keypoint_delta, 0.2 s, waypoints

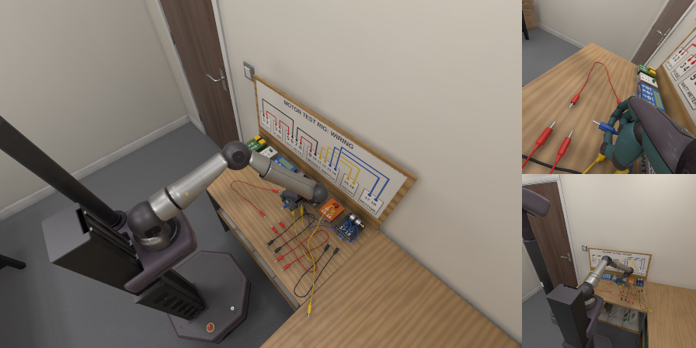R 52 986 543, -18 97 -13, -56 0 83, 2, tips 18 34 106, 18 57 108, 7 45 64, -11 43 57, -22 42 51. Base. Camera 1862, -6 80 60, 100 7 0

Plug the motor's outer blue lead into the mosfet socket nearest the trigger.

R505471492559506541567506536t501504498i501495497m500501499r500500500l501500500 B500500500
